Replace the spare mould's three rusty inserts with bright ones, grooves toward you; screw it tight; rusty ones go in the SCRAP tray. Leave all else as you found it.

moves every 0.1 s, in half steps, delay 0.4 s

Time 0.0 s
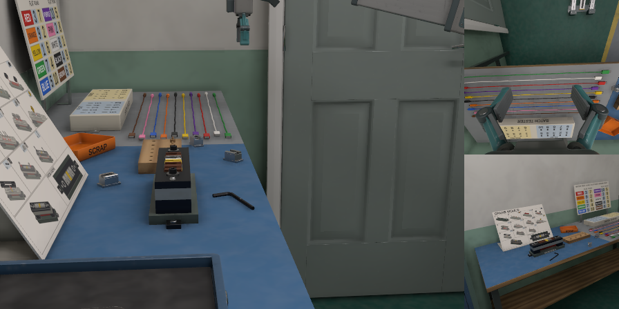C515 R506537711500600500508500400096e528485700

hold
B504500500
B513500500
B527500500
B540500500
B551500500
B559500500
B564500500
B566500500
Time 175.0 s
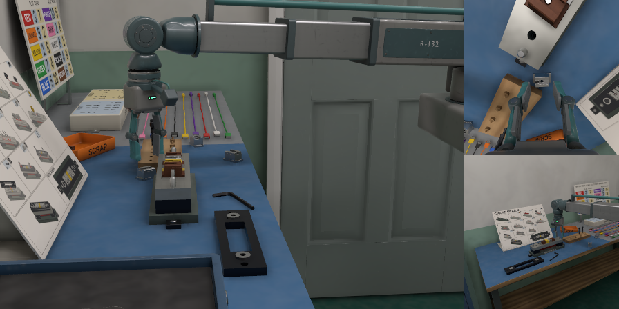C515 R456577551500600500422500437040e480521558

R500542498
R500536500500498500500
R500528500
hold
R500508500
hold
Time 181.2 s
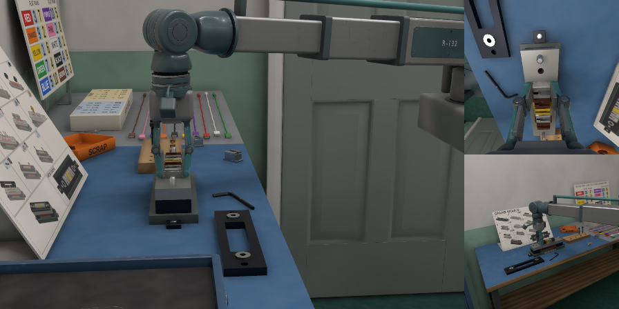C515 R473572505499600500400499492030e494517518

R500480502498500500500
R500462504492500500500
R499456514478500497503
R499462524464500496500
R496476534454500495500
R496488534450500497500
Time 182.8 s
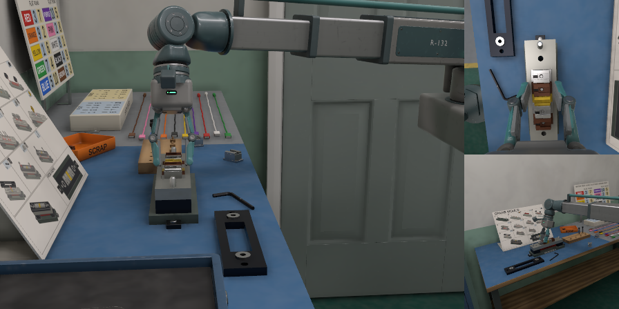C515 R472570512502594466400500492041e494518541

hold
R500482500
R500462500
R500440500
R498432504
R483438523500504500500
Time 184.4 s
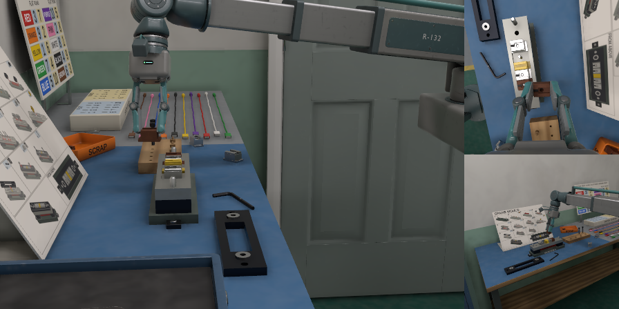C515 R457560533498594465400500505029e481510562

R417522616500518500500
R419522616500518500500
R419520616500520500500
R419520616502520500500
R419520616502520500500
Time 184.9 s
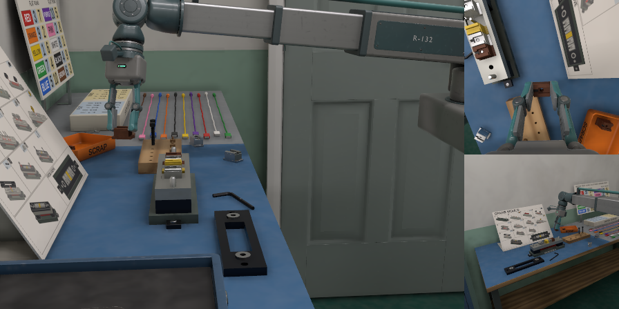C515 R442563555494594466401500517029e470512578

R419520616502520500500
R419522618500520500500
R417522618500520502500
R422520610500518502500
R443514579500514502500
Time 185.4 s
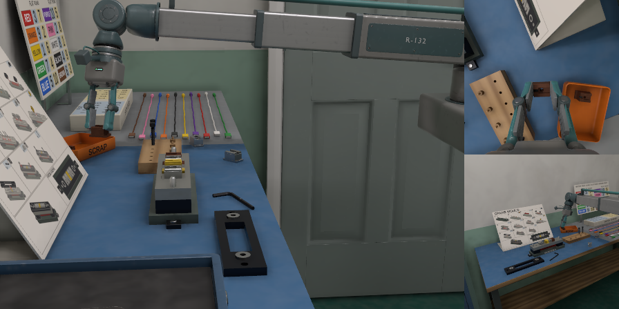C515 R426568578490594467405501530029e456516598

R469506544
hold
hold
hold
R500516500
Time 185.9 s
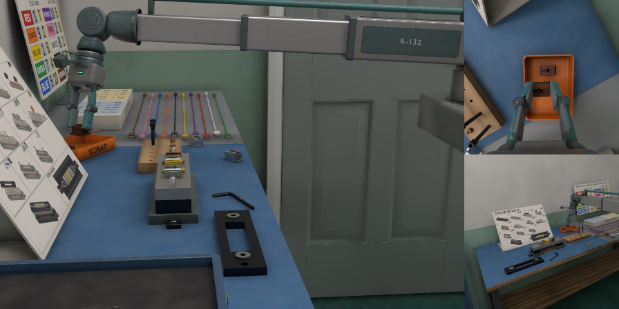C515 R410572600486594469409500542029e443520617

R500532500
R500546500
R500550500
R502544500
R500534500
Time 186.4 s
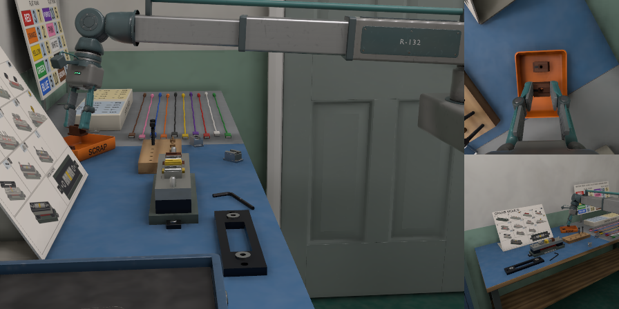C515 R409573602485594469410500543029e443520618

hold
hold
hold
hold
R502500500500500500512
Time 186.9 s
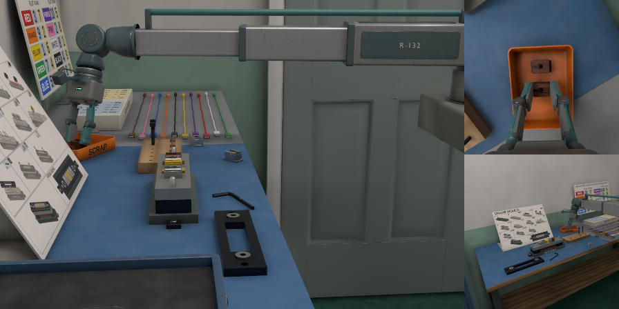C515 R409582602485594469410500543029e443529618

hold
hold
R500500500
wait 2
R500496500
R500470500
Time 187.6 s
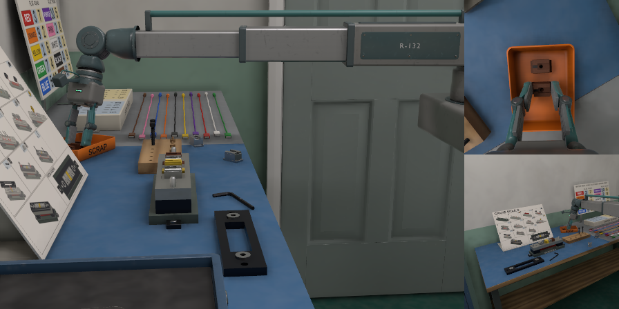C515 R409583602485594469410500543038e443529618

R500442500
R506416502502494498500
R516408505502484498508
R547420511506454498500
R581440519512422497500
R613464526516392499500
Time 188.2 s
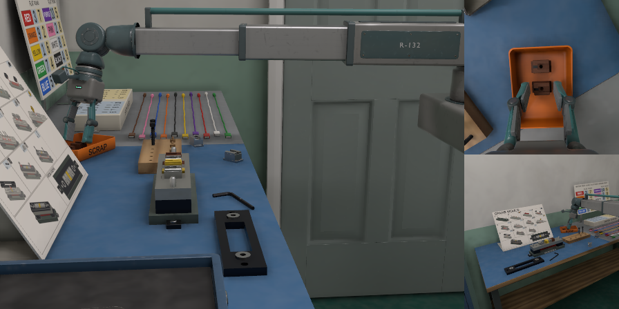C515 R409579602485594469410500543042e443526618

R628482531518376499500
R634494534518368503500
R636500534518366505500
R636502534518364509500
R636502534515362513500
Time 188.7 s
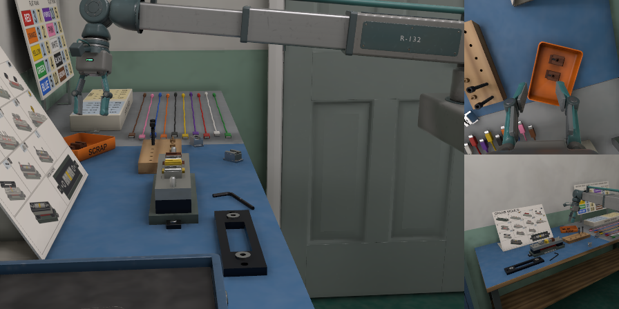C515 R420565604497596471400499509050e446512619

R636502534513362515500
R634502534509364519500
R632508531507366518500
R626518531503370518500
R603546524501394514500
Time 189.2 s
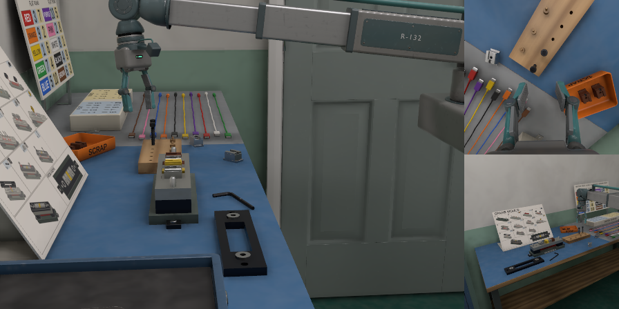C515 R447564611511599489433499426050e465511616

R573570518499422510500
R539564510500456506500
R518540505
hold
hold
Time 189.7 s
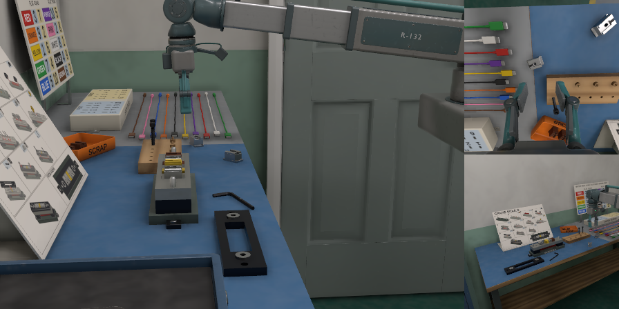C515 R473567617502600500516500401050e496513616

hold
R498514508500498500500
R493528514500496500500
R493540516
R495544512
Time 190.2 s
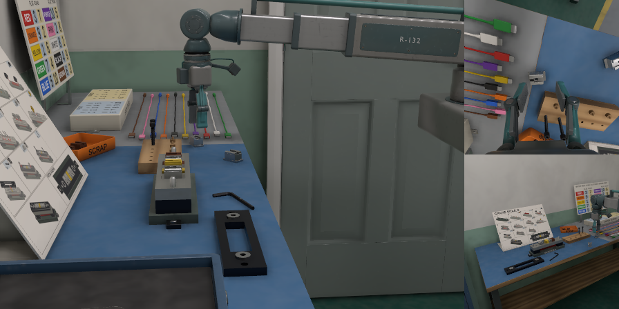C515 R478575619500600500535500406050e503520617

R498538506500498500500
R500530504
R500518502
hold
hold
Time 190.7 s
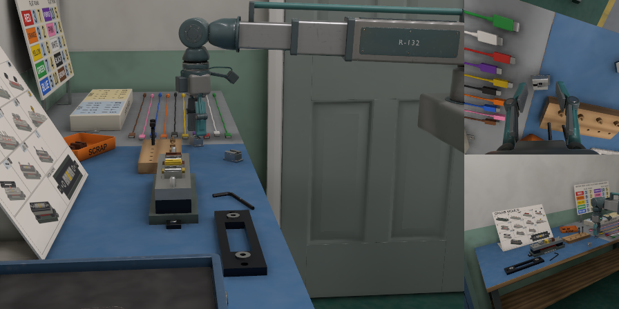C515 R477582621500600500537500407050e502525619

R500500500500500500460
R500500500500500500460
R500500500500500500460
hold
R500500500500500500460
R500500500500500500467
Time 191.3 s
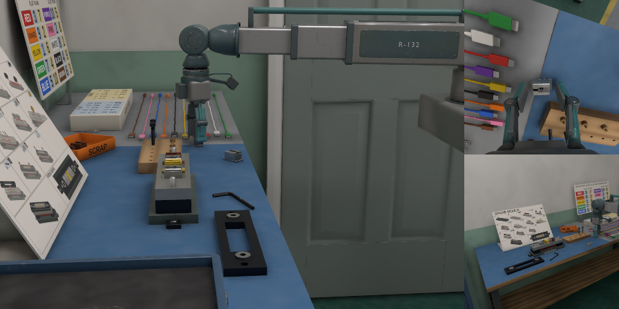C515 R477584621500600500537500407050e502527619

hold
hold
hold
hold
R500468496500502500500
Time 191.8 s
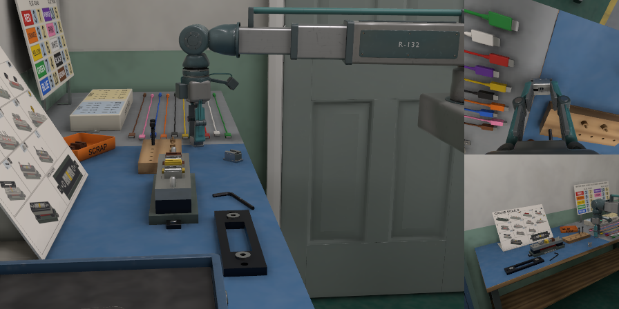C515 R477584621500600500537500407029e502527619

R499438486500506500500
R498416460500520500500
R498418430500534500500
R496438396500552500500
R495458374500562500500
R496472360498570500500
R496478354498572500500
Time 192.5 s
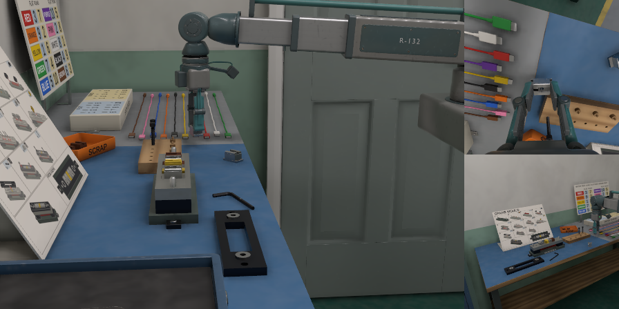C515 R477575618500600500532500405029e502521617

R496480352498574500500
R496480352500576500500
R494480351500576500500
R494480351500574500500
R494480351498574500500
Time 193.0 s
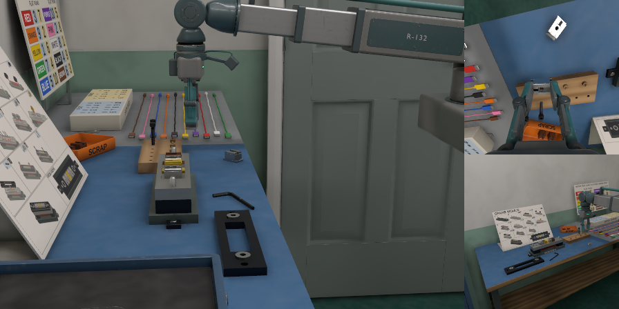C515 R476567592500600500488500401029e501513596

R496480352498574500500
R496478352498576500500
R496478350498574500500
R496478350500574500500
R496480352500574500500
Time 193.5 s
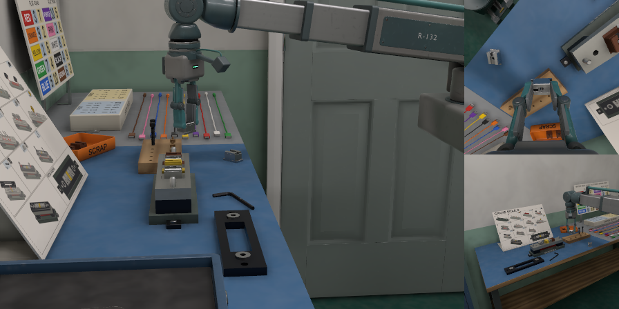C515 R474563559500600501437500423029e498509566

R496480352500574500500
R496486358498572500500
R496512386498558500500
R497536420498542500500
R498540458500524500500
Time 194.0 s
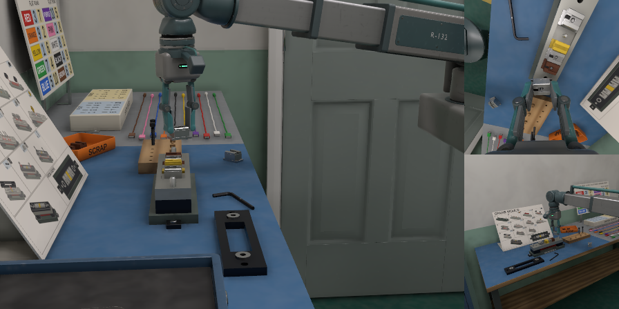C515 R473559529500600501407500464029e496505539

R499526480
hold
hold
hold
R498504496
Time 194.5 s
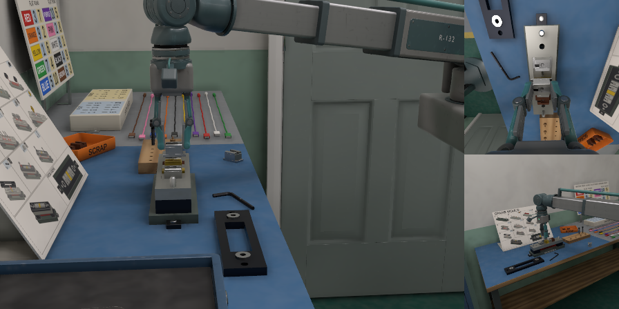C515 R473563513500600500400500491029e494508525

R498508492
hold
R498504494
R500506498
R500508498
R500508500
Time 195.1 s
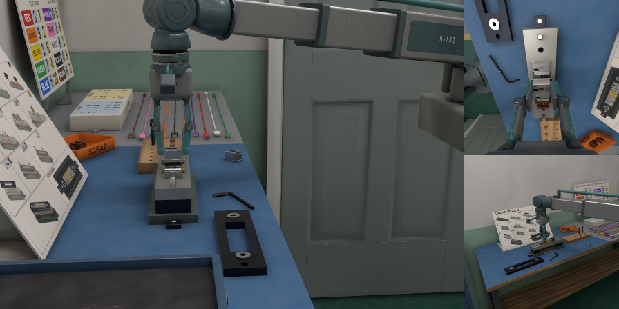C515 R472564512500600500400500492029e494510524

hold
hold
R500500500
hold
hold
